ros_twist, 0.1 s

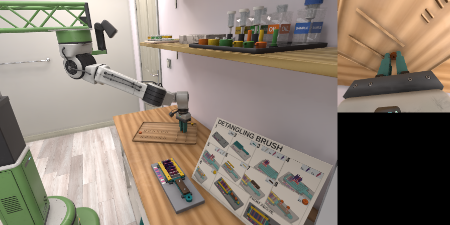R 865 33 25, 1 0 -100, -33 94 -1, 18. Base. Camera 412 -997 620, 30 87 -38, 94 -34 -4

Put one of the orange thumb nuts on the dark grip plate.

twist: {linear: {x: -0.001, y: 0.001, z: 0.040}, angular: {x: 0.00, y: 0.00, z: 0.00}}
gripper: {position: 0.011}
cmd_vel: {linear: {x: 0.000, y: 0.000}, angular: {z: 0.00}}
